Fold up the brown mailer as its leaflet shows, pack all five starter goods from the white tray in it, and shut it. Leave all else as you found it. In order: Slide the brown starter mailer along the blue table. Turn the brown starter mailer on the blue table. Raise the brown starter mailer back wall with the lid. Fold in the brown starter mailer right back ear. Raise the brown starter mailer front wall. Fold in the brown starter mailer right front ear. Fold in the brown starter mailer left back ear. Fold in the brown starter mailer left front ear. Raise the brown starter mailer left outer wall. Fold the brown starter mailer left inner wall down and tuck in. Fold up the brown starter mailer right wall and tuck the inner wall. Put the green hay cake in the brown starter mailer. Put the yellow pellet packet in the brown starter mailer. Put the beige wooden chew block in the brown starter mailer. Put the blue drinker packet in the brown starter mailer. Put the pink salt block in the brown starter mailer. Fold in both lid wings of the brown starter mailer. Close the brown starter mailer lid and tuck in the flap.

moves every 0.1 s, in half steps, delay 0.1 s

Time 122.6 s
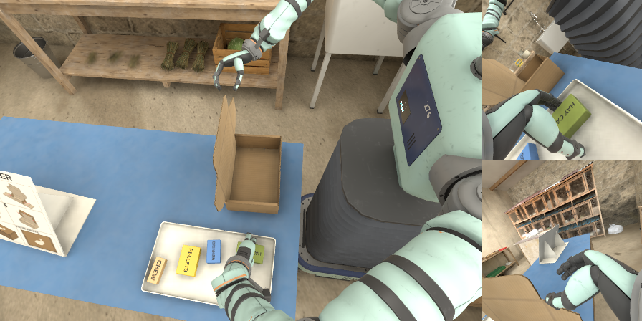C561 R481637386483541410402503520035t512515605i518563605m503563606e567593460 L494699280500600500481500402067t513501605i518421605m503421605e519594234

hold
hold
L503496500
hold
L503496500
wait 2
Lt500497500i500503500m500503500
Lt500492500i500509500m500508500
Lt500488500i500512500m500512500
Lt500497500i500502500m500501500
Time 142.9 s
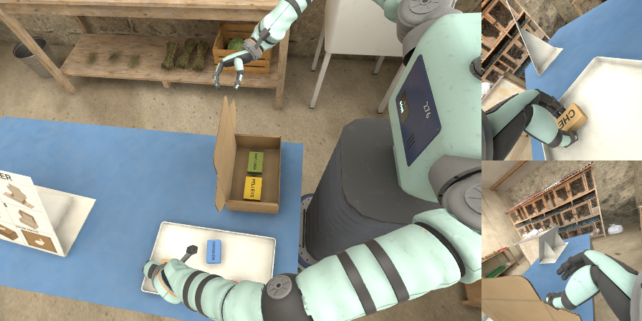C561 R481637386483541410402503520035t512515605i518563605m503563606e567593460 L432699269500600500597500476029t513482605i518440605m503440606e513613248

Lt501489497i500507498m500504498
Lm500505499
hold
hold
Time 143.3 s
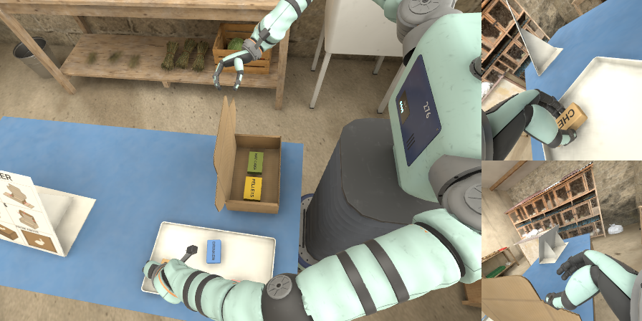C561 R481637386483541410402503520035t512515605i518563605m503563606e567593460 L432699269500600500597500476026t513479604i518441605m503441605e513613248

L506458502
L514426505
L539434511e493402490
L565458516498498499500e503416482
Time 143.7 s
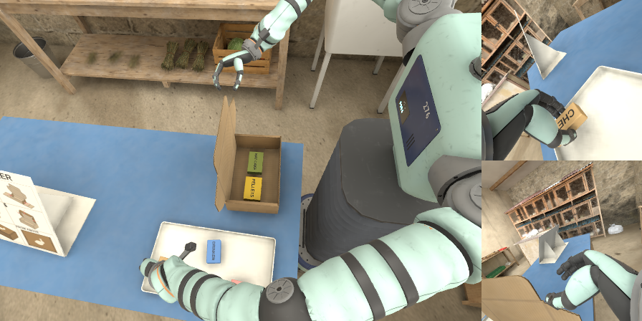C561 R481637386483541410402503520035t512515605i518563605m503563606e567593460 L435689270499600500597501476026t513480604i518441605m503441605e512598245

L586472522500496497500e525456446
L607474530
L619472534503498500500
L623470536502496501500
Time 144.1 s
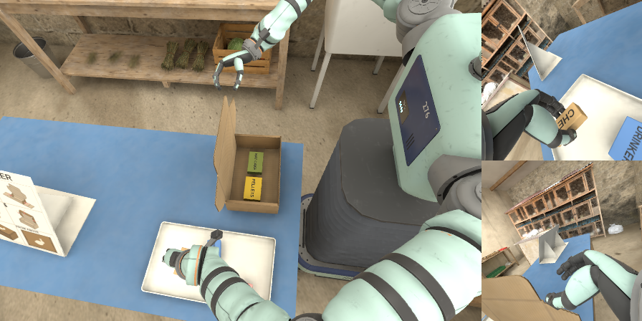C561 R481637386483541410402503520035t512515605i518563605m503563606e567593460 L456683276500600500598500478026t513480604i518441605m503441605e521592230

L624470537
L625472540501498498500e528488469
L619474544500496497500e516490482
L605476556500496497500e496504505
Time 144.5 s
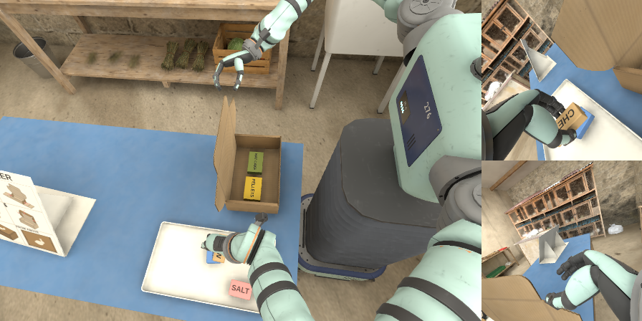C561 R481637386483541410402503520035t512515605i518563605m503563606e567594460 L482677284499600500598501481026t513480604i518441605m503441605e527591222

L585480573501496498500e473510530
L552486598500494500500
L528492620500492500500
L519498629500494497500e432530619
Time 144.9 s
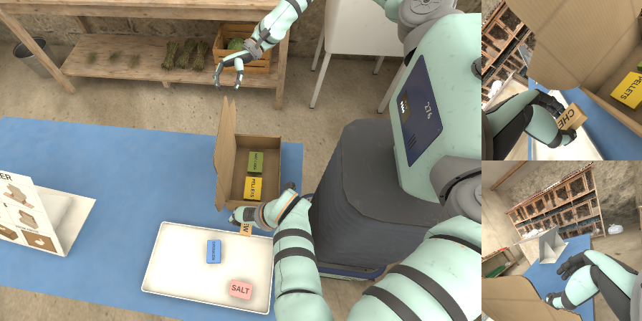C561 R481637386483541410402503520035t512515605i518563605m503563606e567594460 L495675305499600500599501486026t513480604i518441605m503441605e517595236

L516500629e443524627
L515500628500498500500e457526628
L516502626502496501500e472526629
L516502626e485522628
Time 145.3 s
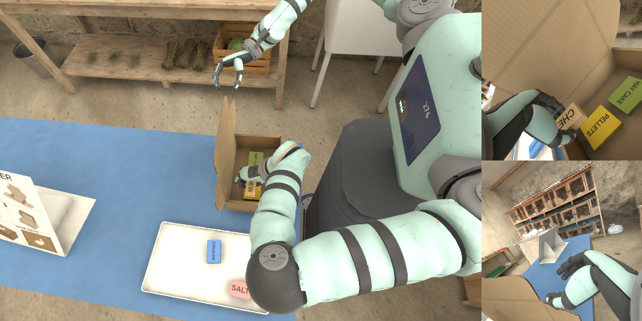C561 R481637386483541410402503520035t512515605i518563605m503563606e567593460 L497676330500600499599500488026t513480604i518441605m503441605e509599257

L515506621502498501500e497524622
L511522606502498501500e507534605
L508538583
L506556552
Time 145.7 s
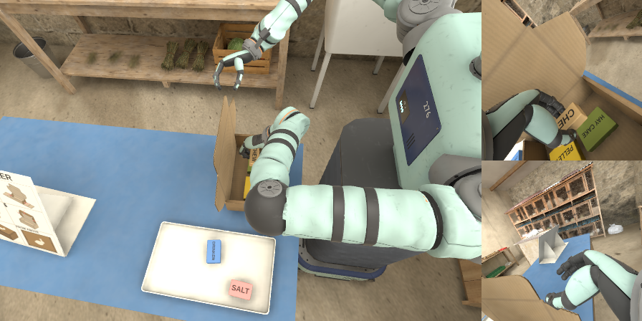C561 R481637387483541410402503520035t512515605i518563605m503563606e567593460 L500681357500600499600500490026t513480604i518441605m503441605e508607287

L503566522
L502554504
L501536496
L501516496
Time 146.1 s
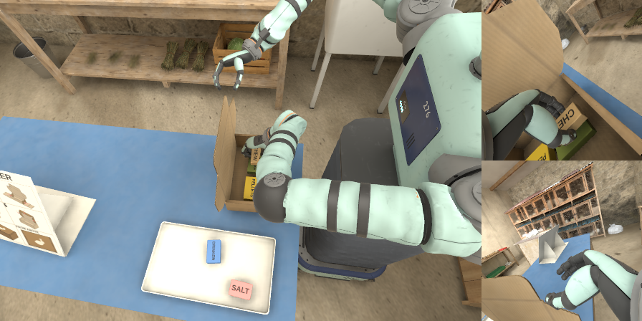C561 R481637386483541410402503520035t512515605i518563605m503563606e567593460 L501693361500600500599500490026t513480604i518441605m503441605e511616292

hold
hold
hold
hold
L501498496
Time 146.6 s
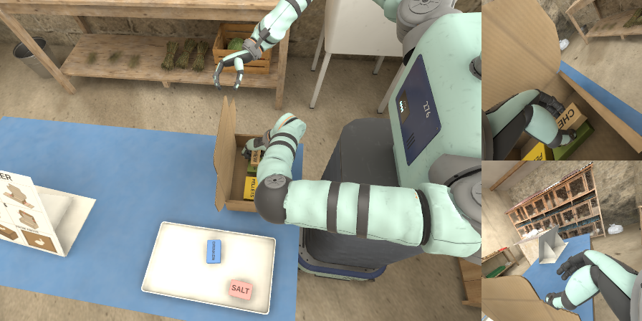C561 R481637387483541410402503520035t512515605i518563605m503563606e567593460 L500693361500600500599500490026t513480604i518441605m503441605e512617291

L499498494
L501496496500498500500
hold
L501496498
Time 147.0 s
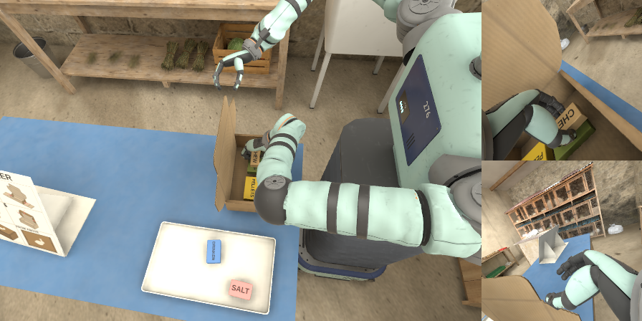C561 R481637386483541410402503520035t512515605i518563605m503563606e567593460 L500693360500600500600500491026t513480604i518441605m503441605e511617291

Lt500492499
L501498498t500496500i500503500m500502500
Lt500501500i500499500m500499500
hold
Lt500501500i500498500m500498500
